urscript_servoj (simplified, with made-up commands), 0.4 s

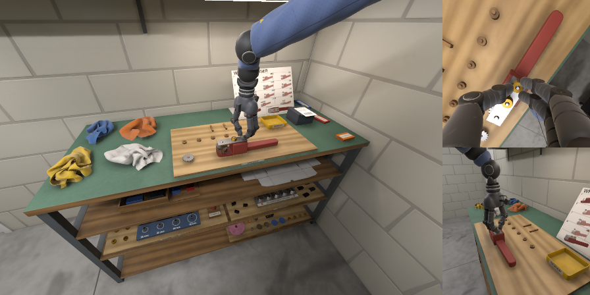R joints 137 23 -142 106 -52 33 -52, 768 -187 104, 1 0 -100, -81 -59 0, 10, tips 0 -17 176, 15 16 177, -15 15 177. Torso joints 520. Camera 142 -15 510, 79 -9 -60, -12 -99 0
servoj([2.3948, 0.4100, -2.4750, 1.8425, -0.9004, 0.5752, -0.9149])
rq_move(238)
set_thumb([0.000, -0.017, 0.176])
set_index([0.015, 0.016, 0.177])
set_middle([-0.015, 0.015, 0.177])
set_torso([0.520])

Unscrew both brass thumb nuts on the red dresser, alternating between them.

servoj([2.4390, 0.3631, -2.5630, 1.8601, -0.7839, 0.5919, -1.6881])
rq_move(255)
set_thumb([0.000, -0.014, 0.175])
set_index([0.015, 0.014, 0.176])
set_middle([-0.015, 0.013, 0.177])
set_torso([0.522])
